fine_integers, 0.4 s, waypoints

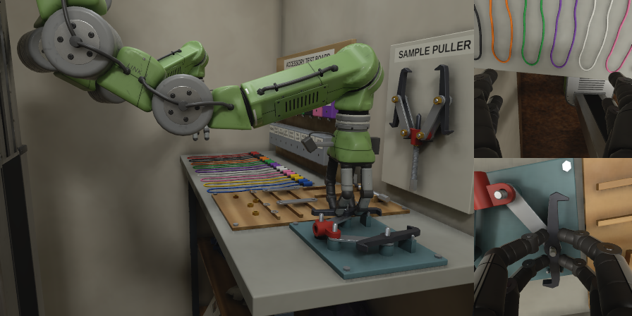R 552 -266 40, -1 4 -100, 21 98 4, 9, tips 18 -12 146, 18 13 146, -18 14 146, -18 -12 146. L 393 355 119, 0 0 -100, 0 -100 0, 126, tips 18 74 147, 18 -74 147, -18 -74 147, -18 74 147. Base. Camera 153 -828 259, 30 94 -18, 95 -31 -1
55160,-26566,3965,-3345,-31141,-573,850,1837,-1157,14608,1842,1293,14632,-1842,1368,14608,-1842,-1156,14602,39318,35502,11889,-31409,2,26,12610,1842,7400,14657,1842,-7408,14653,-1842,-7409,14653,-1842,7407,14654,0,0,0

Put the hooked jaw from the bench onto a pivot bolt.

55174,-26531,3883,-3347,-31145,-571,929,1838,-1278,14620,1842,1407,14638,-1842,1472,14612,-1842,-1295,14613,39332,35497,11886,-31408,1,24,12610,1842,7400,14657,1842,-7408,14653,-1842,-7409,14653,-1842,7407,14654,3,2,1
